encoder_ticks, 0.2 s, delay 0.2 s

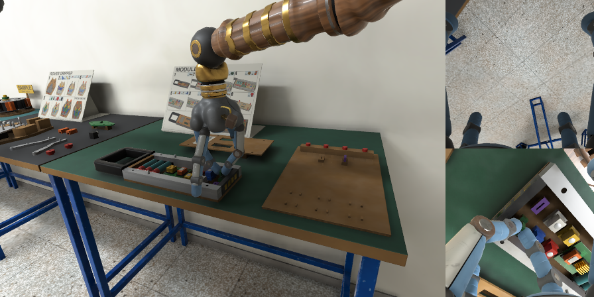R joints 59 65 -117 120 54 -83 -18, 491 -207 35, 0 -3 -100, 4 100 -3, 0, tips 0 -10 178, 116 0 177, 0 10 178, -116 0 177. L joints 30 76 89 92 -76 -91 -32, 249 868 216, 0 0 -100, 0 -100 0, 195, tips 0 110 179, 110 0 179, 0 -110 179, -110 0 179. Torso joints 458. Base. Camera -25 -467 306, 84 41 -35, 42 -91 -6
2724,2791,713,3412,2663,1104,1842,0,0,-10,178,116,0,177,0,10,178,-116,0,177,2395,2910,3062,3098,1187,1008,1679,195,0,110,179,110,0,179,0,-110,179,-110,0,179,458,0,0,2048

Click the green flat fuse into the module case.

2725,2786,705,3403,2657,1112,1839,0,0,8,167,116,0,176,0,-18,159,-116,0,177,2394,2910,3062,3098,1187,1008,1679,195,0,110,179,110,0,179,0,-110,179,-110,0,179,458,0,0,2048
